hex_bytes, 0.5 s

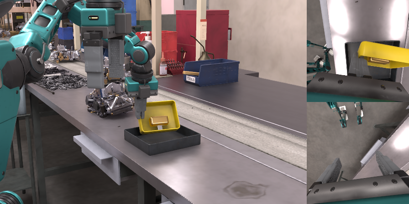R -87 129 712, 0 100 0, 26 0 97, 94. L -47 345 1211, -7 97 21, 95 0 30, 2. Camera 437, 0 24 97, 100 1 0

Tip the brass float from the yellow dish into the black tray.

80080080080080080000070680B8307C7C6988EFF8
